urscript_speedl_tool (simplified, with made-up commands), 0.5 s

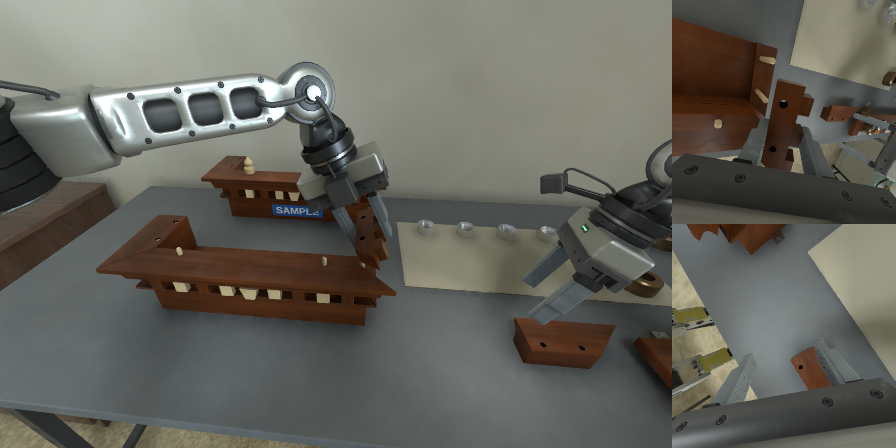R 284 307 278, -38 93 3, 43 15 89, 76. L 51 249 347, 43 90 -4, 90 -43 -9, 39. Base. Head 6 34. Camera 1239, 0 56 83, 100 0 0

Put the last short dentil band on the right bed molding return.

right: speedl(in_tool([-0.103, 0.051, 0.028, -0.15, -0.63, -0.64]), a=5)
right: rq_move(79)
left: speedl(in_tool([0.062, -0.017, 0.044, 0.66, -0.01, 0.00]), a=5)
left: rq_move(188)
set_base([0.000, 0.000, 0.000])
set_head([0.00, 0.00])
